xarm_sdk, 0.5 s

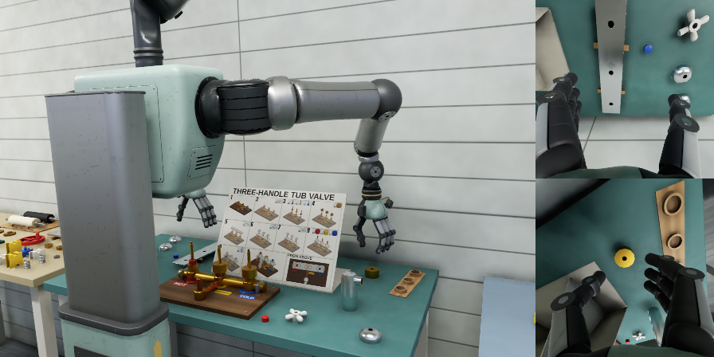R 583 -377 103, -1 -3 -100, -37 -93 3, 57, tips 0 -38 145, 23 37 147, 0 37 147, -23 37 147. L 537 267 136, 1 0 -100, 8 100 0, 126, tips 0 76 145, 23 -73 146, 0 -74 147, -23 -75 147. Base. Camera -732 -697 545, 88 45 -17, 45 -89 -4
right.set_servo_cartesian([583.0, -377.4, 102.8, 178.4, 0.2, -22.0])
right.set_gripper_position(385)
right.move_thumb(0.0, -37.9, 145.0)
right.move_index(23.0, 37.1, 146.7)
right.move_middle(0.0, 36.9, 146.6)
right.move_ring(-23.0, 36.6, 146.5)
left.set_servo_cartesian([537.3, 267.1, 136.3, 179.8, 0.7, 175.2])
left.set_gripper_position(850)
left.move_thumb(0.0, 75.6, 144.8)
left.move_index(23.0, -73.4, 146.5)
left.move_middle(0.0, -74.1, 146.6)
left.move_ring(-23.0, -74.5, 146.6)
base.move(0.0, 0.0, 0.0)

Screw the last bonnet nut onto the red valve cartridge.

right.set_servo_cartesian([583.0, -376.3, 75.8, 178.3, -0.3, -15.2])
right.set_gripper_position(384)
right.move_thumb(0.0, -38.6, 145.0)
right.move_index(23.0, 36.8, 146.6)
right.move_middle(0.0, 36.6, 146.6)
right.move_ring(-23.0, 37.0, 146.6)
left.set_servo_cartesian([537.1, 267.6, 135.4, 179.9, 0.6, 175.2])
left.move_thumb(0.0, 75.0, 145.5)
left.move_index(23.0, -73.5, 146.4)
left.move_middle(0.0, -74.0, 147.2)
left.move_ring(-23.0, -74.2, 146.8)
